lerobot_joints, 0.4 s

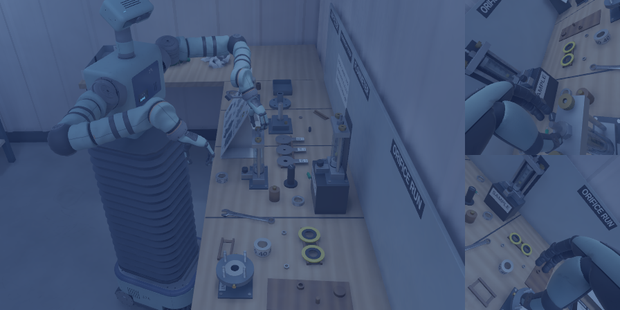R joints 49 89 -30 108 112 -78 36, 470 -349 382, 0 0 -100, 94 34 0, 40, tips 12 13 104, 20 65 105, 5 66 105. L joints 75 55 -73 110 76 -72 77, 498 103 256, 0 0 -100, -92 39 0, 29, tips 13 -19 104, 20 -60 105, 5 -60 105. Torso joints 361. Base. Camera 1018 -1309 1148, -34 75 -56, 92 39 -4
{"right_j1.pos": 48.8, "right_j2.pos": 88.8, "right_j3.pos": -30.5, "right_j4.pos": 108.0, "right_j5.pos": 112.1, "right_j6.pos": -78.0, "right_j7.pos": 36.2, "right_grip.pos": 50, "right_thumb_x.pos": 12.5, "right_thumb_y.pos": 12.6, "right_thumb_z.pos": 104.2, "right_index_x.pos": 20.3, "right_index_y.pos": 65.3, "right_index_z.pos": 105.0, "right_middle_x.pos": 5.2, "right_middle_y.pos": 65.6, "right_middle_z.pos": 105.3, "left_j1.pos": 75.3, "left_j2.pos": 55.4, "left_j3.pos": -73.0, "left_j4.pos": 110.2, "left_j5.pos": 75.5, "left_j6.pos": -71.9, "left_j7.pos": 76.7, "left_grip.pos": 36, "left_thumb_x.pos": 13.3, "left_thumb_y.pos": -18.7, "left_thumb_z.pos": 104.2, "left_index_x.pos": 19.5, "left_index_y.pos": -59.8, "left_index_z.pos": 105.0, "left_middle_x.pos": 5.1, "left_middle_y.pos": -60.2, "left_middle_z.pos": 105.0, "t1.pos": 360.8, "forward.pos": 0.0, "left.pos": 0.0, "turn_left.pos": 0.0}

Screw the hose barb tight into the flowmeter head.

{"right_j1.pos": 48.8, "right_j2.pos": 88.8, "right_j3.pos": -30.5, "right_j4.pos": 108.1, "right_j5.pos": 112.1, "right_j6.pos": -78.0, "right_j7.pos": 36.3, "right_grip.pos": 50, "right_thumb_x.pos": 12.1, "right_thumb_y.pos": 12.0, "right_thumb_z.pos": 104.1, "right_index_x.pos": 21.1, "right_index_y.pos": 65.6, "right_index_z.pos": 104.9, "right_middle_x.pos": 5.2, "right_middle_y.pos": 65.5, "right_middle_z.pos": 105.3, "left_j1.pos": 77.6, "left_j2.pos": 66.2, "left_j3.pos": -68.8, "left_j4.pos": 112.4, "left_j5.pos": 88.0, "left_j6.pos": -69.3, "left_j7.pos": 62.4, "left_grip.pos": 36, "left_thumb_x.pos": 13.1, "left_thumb_y.pos": -18.5, "left_thumb_z.pos": 104.2, "left_index_x.pos": 19.5, "left_index_y.pos": -60.3, "left_index_z.pos": 104.9, "left_middle_x.pos": 5.1, "left_middle_y.pos": -60.1, "left_middle_z.pos": 105.0, "t1.pos": 360.8, "forward.pos": 0.0, "left.pos": 0.0, "turn_left.pos": 0.0}
